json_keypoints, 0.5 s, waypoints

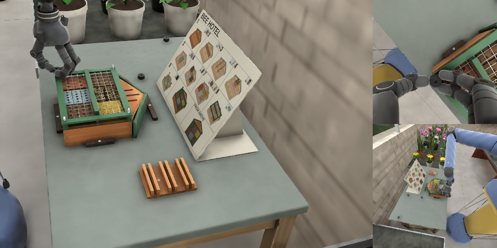R 468 -246 91, 1 1 -100, 66 -76 0, 16, tips 0 -21 158, 15 17 160, -15 17 160. Base. Camera 282 -1409 754, 40 69 -60, 89 -45 7
{"arm": {"points": [466.7, -247.1, 211.0, 455.9, -232.1, 91.0, 479.3, -259.1, 90.9], "thumb": [0.0, -21.3, 158.1], "index": [15.2, 17.0, 160.2], "middle": [-15.2, 16.9, 159.6]}, "base": [0.0, 0.0, 0.000]}

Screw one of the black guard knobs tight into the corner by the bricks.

{"arm": {"points": [466.9, -246.9, 210.9, 470.3, -236.0, 91.0, 465.4, -255.4, 90.8], "thumb": [0.0, -7.5, 152.3], "index": [15.2, 6.4, 154.6], "middle": [-15.2, 7.7, 154.7]}}
